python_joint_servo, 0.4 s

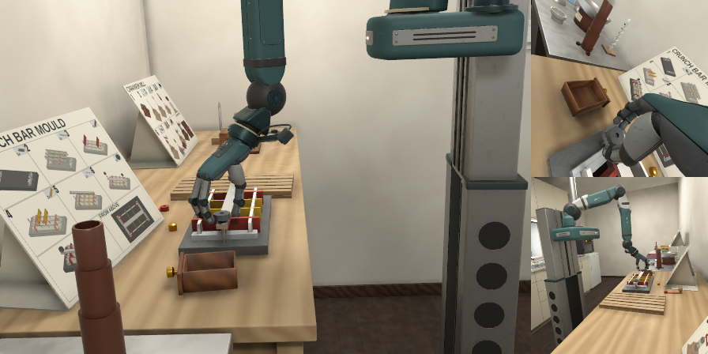R joints -37 65 116 -37 0, 430 294 82, 0 0 -100, 80 60 0, 40, tips 15 20 124, 24 74 125, 7 74 125. Torso joints 869. Base. Camera 183 1248 412, 16 -95 -26, -99 -15 -5
arm.servo_j([-0.640, 1.126, 2.017, -0.647, -0.001])
arm.gripper.move(0.040)
arm.move_thumb(0.015, 0.020, 0.124)
arm.move_index(0.024, 0.074, 0.125)
arm.move_middle(0.007, 0.074, 0.125)
torso.move(0.869)
base.move(0.000, 0.000, 0.000)

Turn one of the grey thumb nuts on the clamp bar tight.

arm.servo_j([-0.658, 1.128, 2.020, -0.673, -0.242])
arm.gripper.move(0.031)
arm.move_thumb(0.016, 0.027, 0.123)
arm.move_index(0.024, 0.072, 0.125)
arm.move_middle(0.006, 0.070, 0.124)
